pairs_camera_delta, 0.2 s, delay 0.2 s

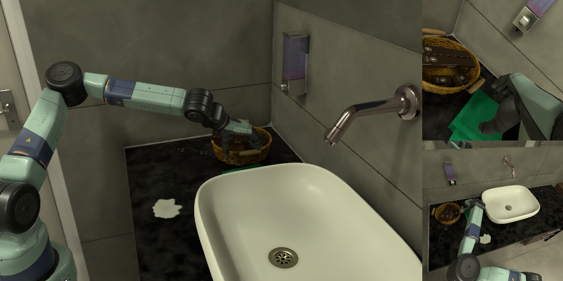R 92 28 1272, 16 83 53, 88 -36 31, 81, tips 15 -1 124, 21 95 125, 4 95 126, -13 95 121, -28 96 106. Camera 729, -5 -89 -46

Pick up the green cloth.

position x=+17 y=+58 z=+8 rotation rx=-2.4 ry=+5.3 rz=+6.1 grip=+1 thumb thumb_x=+0 thumb_y=+0 thumb_z=+0 index index_x=+1 index_y=+0 index_z=+1 middle middle_x=+1 middle_y=+0 middle_z=+0 ring ring_x=+0 ring_y=+0 ring_z=+0 little little_x=+0 little_y=+0 little_z=+0
